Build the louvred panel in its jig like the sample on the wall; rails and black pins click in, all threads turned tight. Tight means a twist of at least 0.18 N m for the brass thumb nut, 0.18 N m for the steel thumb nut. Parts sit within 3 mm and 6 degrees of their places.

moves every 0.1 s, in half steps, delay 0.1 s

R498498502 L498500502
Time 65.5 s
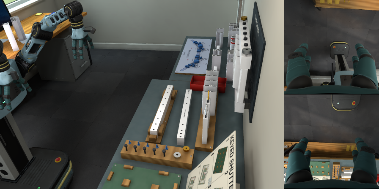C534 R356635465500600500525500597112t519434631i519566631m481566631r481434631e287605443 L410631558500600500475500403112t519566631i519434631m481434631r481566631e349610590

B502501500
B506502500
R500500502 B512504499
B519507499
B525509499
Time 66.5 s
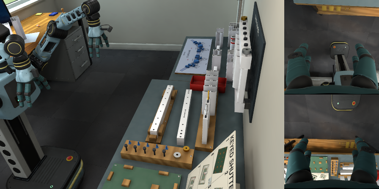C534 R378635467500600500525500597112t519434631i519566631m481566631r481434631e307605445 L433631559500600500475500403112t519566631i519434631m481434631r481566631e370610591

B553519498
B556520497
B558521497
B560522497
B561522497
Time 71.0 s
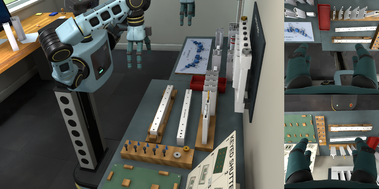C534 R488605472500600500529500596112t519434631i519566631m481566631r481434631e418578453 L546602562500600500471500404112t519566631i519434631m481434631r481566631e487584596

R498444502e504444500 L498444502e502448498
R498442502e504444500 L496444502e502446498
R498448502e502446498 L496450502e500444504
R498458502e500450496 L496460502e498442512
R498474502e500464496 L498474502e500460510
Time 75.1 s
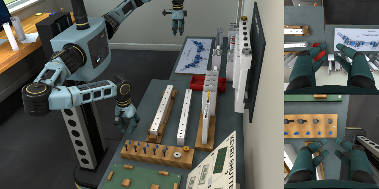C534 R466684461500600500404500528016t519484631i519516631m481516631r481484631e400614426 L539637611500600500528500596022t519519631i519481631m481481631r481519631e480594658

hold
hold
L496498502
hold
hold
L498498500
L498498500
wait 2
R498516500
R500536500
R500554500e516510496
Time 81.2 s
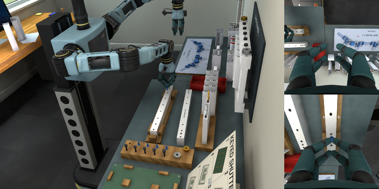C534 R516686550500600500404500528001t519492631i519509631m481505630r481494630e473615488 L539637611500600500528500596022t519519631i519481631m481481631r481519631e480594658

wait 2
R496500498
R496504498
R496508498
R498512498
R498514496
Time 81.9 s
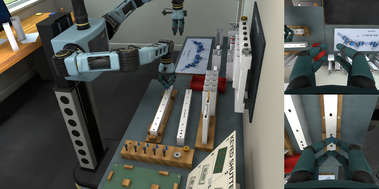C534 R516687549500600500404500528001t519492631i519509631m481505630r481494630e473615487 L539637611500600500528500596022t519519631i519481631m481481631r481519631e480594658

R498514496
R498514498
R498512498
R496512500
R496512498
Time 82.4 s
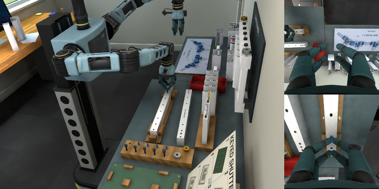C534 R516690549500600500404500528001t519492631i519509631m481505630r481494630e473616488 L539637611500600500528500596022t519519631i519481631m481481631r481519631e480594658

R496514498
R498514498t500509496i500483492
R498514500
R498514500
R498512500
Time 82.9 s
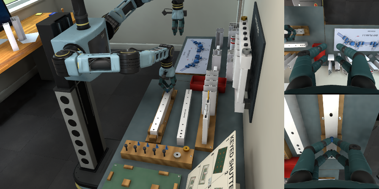C534 R516692549500600500404500528001t519492631i519509631m481505630r481494630e473618488 L539637611500600500528500596022t519519631i519481631m481481631r481519631e480594658

R498508498
hold
R496502498
R498498498
hold
hold
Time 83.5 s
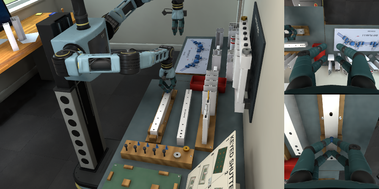C534 R516694549500600500404500528001t519492631i519509631m481505630r481494630e473619488 L539637611500600500528500596022t519519631i519481631m481481631r481519631e480594658

hold
hold
hold
R496498498t500507497i500488494m500491495r500509495
Rt500502499i500496498m500497498r500503498
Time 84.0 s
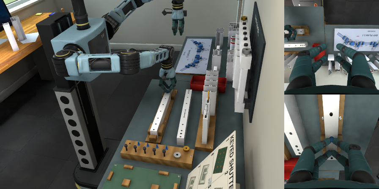C534 R516694549500600500404500528001t519492631i519509631m481505630r481494630e473619488 L539637611500600500528500596022t519519631i519481631m481481631r481519631e480594658

Rt500499500i500501500m500501500r500499500
R496494498t500497500i500503500m500503500r500497500
R494476492t500495500i500505500m500505500r500495500
R490458482t500493500i500507500m500508501r500493501
R477460448t500495500i500505500
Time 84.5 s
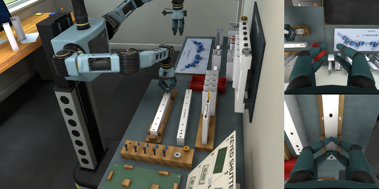C534 R516692548500600500404500528009t519487631i519513631m481509630r481490630e473618488 L539637611500600500528500596022t519519631i519481631m481481631r481519631e480594658

R461474413i500502500r500495501
R450490387m500503500
R444498373
R442500369
R440502369
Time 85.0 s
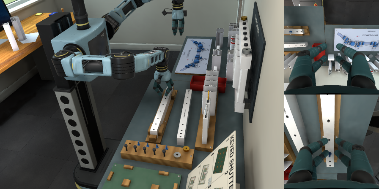C534 R508688530501600500404501528016t519484631i519516631m481516631r481485631e469613470 L539637611500600500528500596022t519519631i519481631m481481631r481519631e480594658

R440504369
R440504369
R440504367
R440504367e405492409
R440504367e399494417
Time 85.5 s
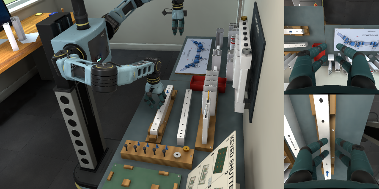C534 R497688504501600501404501528016t519484631i519516631m481516631r481484631e454611447 L539637611500600500528500596022t519519631i519481631m481481631r481519631e480594658

R440504367
R440504367
R440504369
R440506369
R444508371
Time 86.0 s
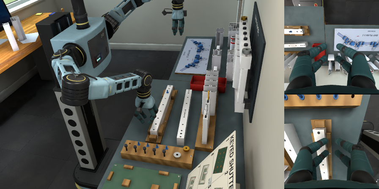C534 R486689478501600501404500528016t519483631i519516631m481516631r481484631e432611431 L539637611500600500528500596022t519519631i519481631m481481631r481519631e480594658

R450520385
R457532407
R471546440
R484550468
R492538486
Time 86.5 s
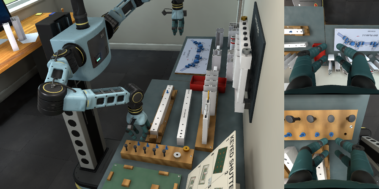C534 R477695459500600501404500528016t519483631i519516631m481516631r481484631e412614426 L539637611500600500528500596022t519519631i519481631m481481631r481519631e480594658

R496522496
hold
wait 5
R500498502
hold
hold
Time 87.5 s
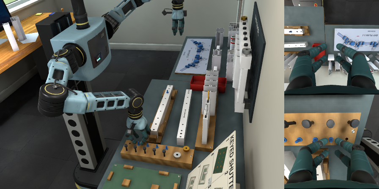C534 R477699458500600500404500528016t519483631i519516631m481516631r481484631e413616426 L539637611500600500528500596022t519519631i519481631m481481631r481519631e480594658

hold
R498502502t500505500i500494500m500495500r500505500
R500504502
Rt500505500i500494500r500505500
Rt500505500i500494500m500495500r500505500
Rt500505500i500494500m500495500r500505500
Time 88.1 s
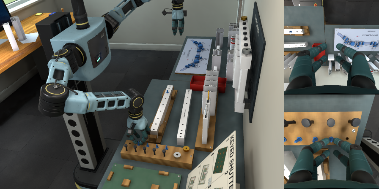C534 R477699458500600500404500528007t519488631i519511631m481512631r481489631e413616426 L539637611500600500528500596022t519519631i519481631m481481631r481519631e480594658

Rt500501500i500499500r500505500
Rm500495500r500505500
R498496500t500504498i500493497m500497498r500503498
R498474500t500508497i500488495m500492496r500508496
R500448502t500511495i500483492m500487493r500513493
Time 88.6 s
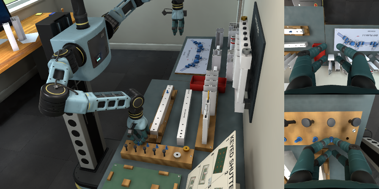C534 R477699458500600500404500528004t519490631i519510632m481507631r481494632e413616426 L539637611500600500528500596022t519519631i519481631m481481631r481519631e480594658

R506422516t500511495i500483492r500513493
R515412538e518470504
R529430570t500510496
R543456599
R550478619
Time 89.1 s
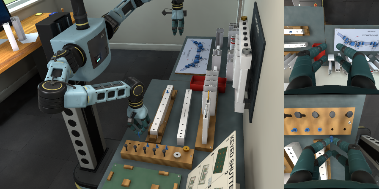C534 R479686463501600500404501528001t519491631i519508632m481506630r481495630e415612426 L539637611500600500528500596022t519519631i519481631m481481631r481519631e480594658

R554490629
R554496631
R554498633e625490568
R554500633e619490578
R556500633
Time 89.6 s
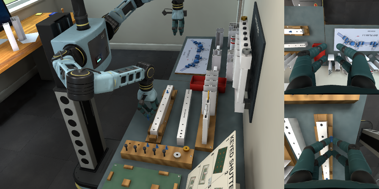C534 R491683487500600499404500528001t519491631i519508632m481506630r481495630e439608435 L539637611500600500528500596022t519519631i519481631m481481631r481519631e480594658

R556500633
R556498633
R556500633
R556498631
R552500625
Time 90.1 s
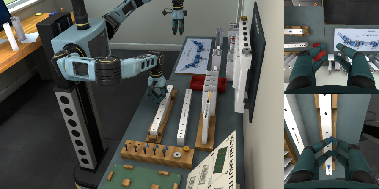C534 R502683514499600499404500528001t519491631i519508632m481506630r481495630e460608454 L539637611500600500528500596022t519519631i519481631m481481631r481519631e480594658

R546502613
R535512586
R523522556
R512520528
hold
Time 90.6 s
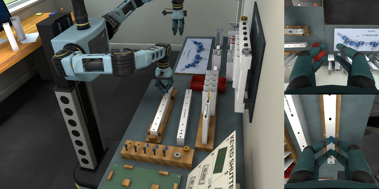C534 R511684535499600499404499528001t519491631i519508632m481506630r481495630e470611473 L539637611500600500528500596022t519519631i519481631m481481631r481519631e480594658

hold
R500502500
hold
hold
hold
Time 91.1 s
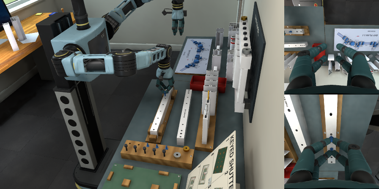C534 R512686536500600500404500528001t519491631i519508632m481506630r481495630e471612474 L539637611500600500528500596022t519519631i519481631m481481631r481519631e480594658

hold
hold
R496498498
R496498496
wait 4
R498502500
R496506500
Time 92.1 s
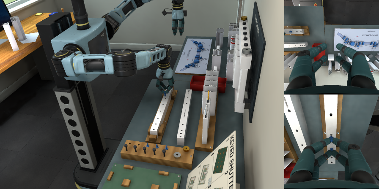C534 R512686536500600500404500528001t519491631i519508632m481506630r481495630e470612474 L539637611500600500528500596022t519519631i519481631m481481631r481519631e480594658

R496510500
R496512498
R496512498
R498514498
R498514498
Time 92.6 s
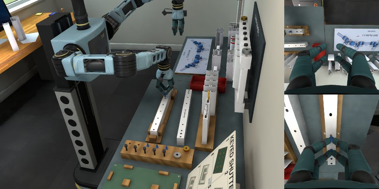C534 R512688536500600500404500528001t519491631i519508632m481506630r481495630e471613474 L539637611500600500528500596022t519519631i519481631m481481631r481519631e480594658

R498514500
R498514500
R498512498
R498512498
R496512498
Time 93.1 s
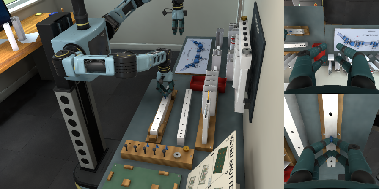C534 R512691536500600500404500528001t519491631i519508632m481506630r481495630e471615475 L539637611500600500528500596022t519519631i519481631m481481631r481519631e480594658

R496514500
R496514500
R498512500
hold
hold
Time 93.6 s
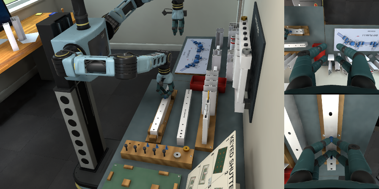C534 R512694536500600500404500528001t519491631i519508632m481506630r481495630e471616475 L539637611500600500528500596022t519519631i519481631m481481631r481519631e480594658

R498498498
hold
hold
hold
hold
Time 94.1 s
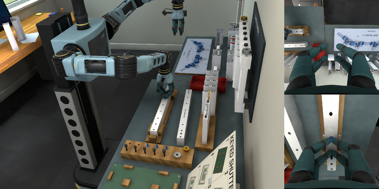C534 R512694536500600500404500528001t519491631i519508631m481506630r481495630e471616475 L539637611500600500528500596022t519519631i519481631m481481631r481519631e480594658

R496500500
Rt500506497i500489495m500492496r500508496
R496498500t500501499i500497499m500498499r500502499
Rt500499500i500502500m500502500r500498500
Rt500497500i500504500m500504500r500497500
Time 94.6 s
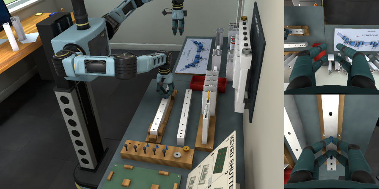C534 R512694536500600500404500528002t519490631i519508632m481506630r481494630e471616475 L539637611500600500528500596022t519519631i519481631m481481631r481519631e480594658

R498492496t500494500i500508500m500507500r500493500
R496472490t500493499i500507499m500507500r500492500
R490458476t500496500
R479462442t500499500i500502499
R469476408m500502501
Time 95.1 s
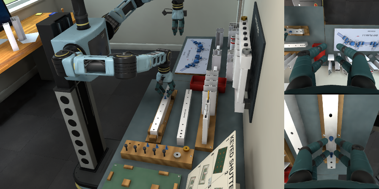C534 R512691535500600500404500528017t519483631i519516631m481514630r481486630e470615473 L539637611500600500528500596022t519519631i519481631m481481631r481519631e480594658

R462492381
R460500371
R458502367r500499500
R458504367
R456504367
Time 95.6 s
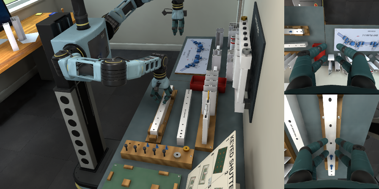C534 R505688513501600501404501528017t519484631i519516631m481516631r481485631e461611454 L539637611500600500528500596022t519519631i519481631m481481631r481519631e480594658

R456504367
R456504365e409494425
R456504365
R456504367
R456504367
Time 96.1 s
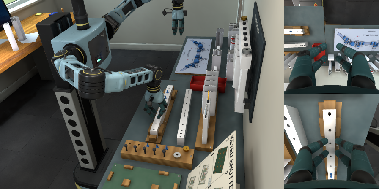C534 R497689487501600501404500528017t519484631i519516631m481516631r481484631e443611437 L539637611500600500528500596022t519519631i519481631m481481631r481519631e480594658

R456506367
R460508373
R465522394
R473536418
R483548450
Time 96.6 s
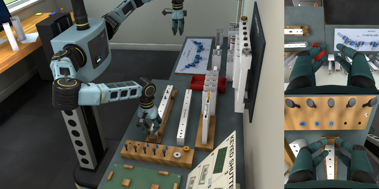C534 R489691461500600501404500528017t519484631i519516631m481516631r481484631e423613428 L539637611500600500528500596022t519519631i519481631m481481631r481519631e480594658

R490548474e500510500
R494534490e508504502
hold
hold
R498500502
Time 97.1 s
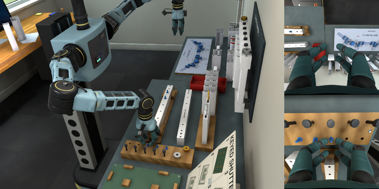C534 R487699455500600500404500528017t519484631i519516631m481516631r481484631e421615427 L539637611500600500528500596022t519519631i519481631m481481631r481519631e480594658

hold
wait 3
R500500502
hold
hold
hold
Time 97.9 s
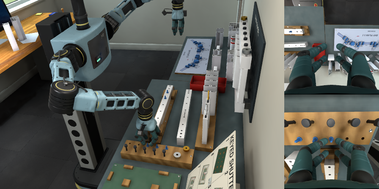C534 R487699455500600500404500528017t519484631i519516631m481516631r481484631e421615428 L539637611500600500528500596022t519519631i519481631m481481631r481519631e480594658

Rt500502500i500499500m500497499r500501500
Rt500504500i500496500m500494499r500504500
Rt500504501m500495500
Rt500504500i500496500m500496500
Rt500505500i500496500m500496500r500504500
Rt500506499i500496500m500495500
Rt500505500i500496500r500504500
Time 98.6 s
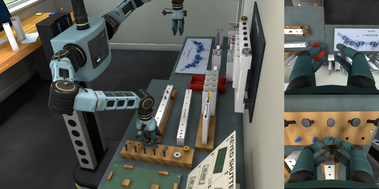C534 R487699455500600500404500528007t519489631i519512631m481510631r481488631e421615428 L539637611500600500528500596022t519519631i519481631m481481631r481519631e480594658

Rt500499500i500501500m500496500r500504500
Rt500499500m500497500
R498500500r500504500
Rt500502499i500498499r500501499
Rt500506498i500492498m500493497r500506498
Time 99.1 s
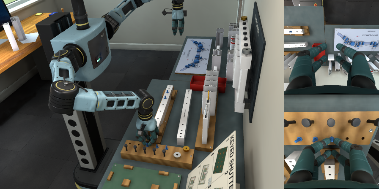C534 R487699455500600500404500528006t519490631i519512631m481506631r481492631e421615428 L539637611500600500528500596022t519519631i519481631m481481631r481519631e480594658

Rt500509496i500487495m500488493r500511494
Rm500488493
Rt500508497i500488495m500488494r500512495
Rt500508497r500511495
Ri500487494
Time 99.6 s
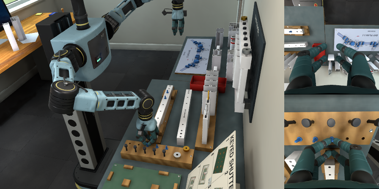C534 R487699455500600500404500528001t519492630i519510631m481505630r481493630e421615428 L539637611500600500528500596022t519519631i519481631m481481631r481519631e480594658

Rt500508496r500512494
Rm500487494
Rt500509496
R498498500i500486494m500487493
R498482500r500513494
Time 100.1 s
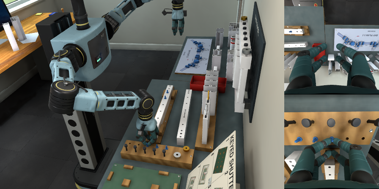C534 R487699455500600500404500528001t519493630i519510631m481505631r481493630e421615428 L539637611500600500528500596022t519519631i519481631m481481631r481519631e480594658

R498458500
R502432512
R508412528
R515422558
R527444590
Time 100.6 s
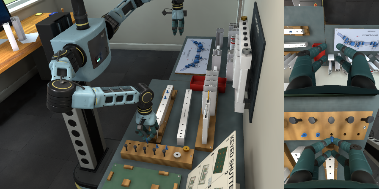C534 R488690456500600500404500528001t519493630i519510631m481504630r481493630e420613427 L539637611500600500528500596022t519519631i519481631m481481631r481519631e480594658

R534472614e584478529
R538488627e599480541
R538494631e605486551
R538498633e603488559
R536498633
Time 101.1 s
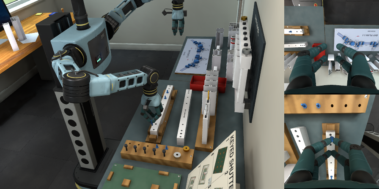C534 R495683477500600499404500528001t519493630i519510631m481504630r481493630e435609433 L539637611500600500528500596022t519519631i519481631m481481631r481519631e480594658

R538500633
R538498633
R538498633
R536500629
R534500618
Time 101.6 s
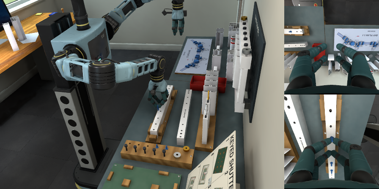C534 R503683504499600499404500528001t519493630i519510631m481504630r481493630e455608448 L539637611500600500528500596022t519519631i519481631m481481631r481519631e480595658

R525508594
R517520564
R510522534
hold
hold
